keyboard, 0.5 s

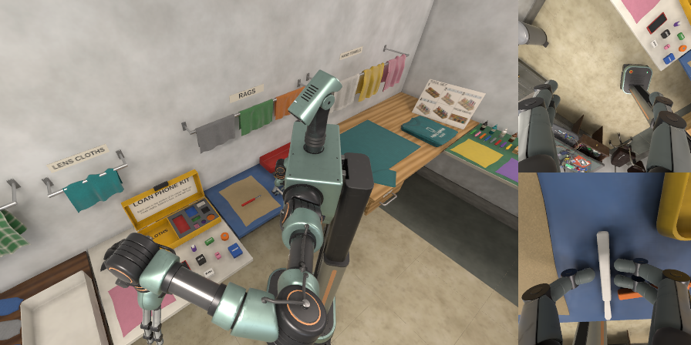R 102 1291 1170, 1 100 0, 81 -1 59, 24, tips 0 -21 129, 12 20 131, -12 20 130. L -244 676 245, 0 100 0, 18 0 98, 126, tips 0 75 145, 12 -74 147, -12 -74 147. Base. Camera 2072, -2 69 73, 100 3 0

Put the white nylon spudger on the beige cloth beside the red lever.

R> f1 x12 thumb 0 7 0 index 0 -6 -1 middle 0 -5 0
